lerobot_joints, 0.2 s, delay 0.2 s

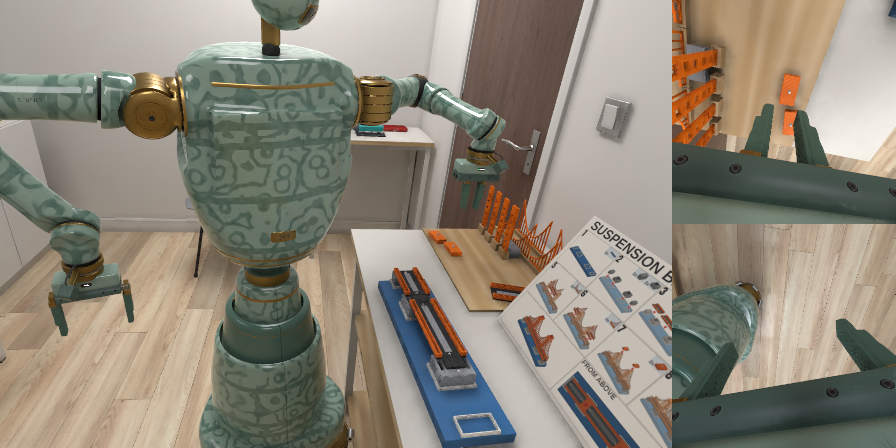R joints -6 100 -58 137 41 -47 85, 152 -398 790, 0 0 -100, 0 -100 0, 110. L joints 98 132 -102 131 112 -98 12, 164 521 945, 0 -1 -100, -31 -95 0, 24. Torso joints 327. Base. Camera 965 -249 1376, -81 38 -44, 40 92 5
{"right_j1.pos": -5.8, "right_j2.pos": 100.5, "right_j3.pos": -57.9, "right_j4.pos": 137.2, "right_j5.pos": 41.4, "right_j6.pos": -46.9, "right_j7.pos": 84.9, "right_grip.pos": 100, "left_j1.pos": 98.4, "left_j2.pos": 132.1, "left_j3.pos": -102.0, "left_j4.pos": 131.3, "left_j5.pos": 112.3, "left_j6.pos": -98.2, "left_j7.pos": 12.0, "left_grip.pos": 22, "t1.pos": 327.3, "forward.pos": 0.0, "left.pos": 0.0, "turn_left.pos": 0.0}

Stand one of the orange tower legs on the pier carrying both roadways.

{"right_j1.pos": -5.9, "right_j2.pos": 100.5, "right_j3.pos": -57.9, "right_j4.pos": 137.2, "right_j5.pos": 41.3, "right_j6.pos": -46.9, "right_j7.pos": 85.0, "right_grip.pos": 100, "left_j1.pos": 99.9, "left_j2.pos": 136.7, "left_j3.pos": -95.9, "left_j4.pos": 114.3, "left_j5.pos": 119.5, "left_j6.pos": -105.0, "left_j7.pos": -7.8, "left_grip.pos": 22, "t1.pos": 327.2, "forward.pos": -0.2, "left.pos": 0.1, "turn_left.pos": 0.0}
